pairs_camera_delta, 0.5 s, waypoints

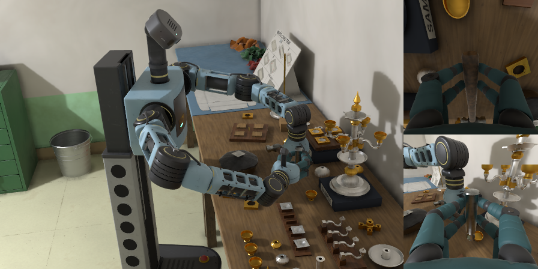R 305 81 1550, 52 -36 77, 85 17 -49, 14, tips 18 -14 131, 19 17 130, -19 16 130, -19 -15 130. L 334 125 1734, 6 86 50, -99 13 -9, 19, tips 19 17 130, 19 -18 130, -19 -16 130, -19 18 130. Base. Camera 967, -6 -89 -45

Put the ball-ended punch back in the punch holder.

R: position x=+0 y=-1 z=-1 grip=-14 thumb thumb_x=+0 thumb_y=+29 thumb_z=-16 index index_x=+1 index_y=-42 index_z=-30 middle middle_x=+1 middle_y=-44 middle_z=-35 ring ring_x=+1 ring_y=+42 ring_z=-33 | L: position x=+0 y=+28 z=+16 rotation rx=+2.0 ry=-0.4 rz=+0.6 grip=-15 thumb thumb_x=+0 thumb_y=-30 thumb_z=-16 index index_x=+0 index_y=+46 index_z=-37 middle middle_x=+0 middle_y=+44 middle_z=-35 ring ring_x=+0 ring_y=-49 ring_z=-42 | base forward=+0 left=+0 turn_left=+0.0
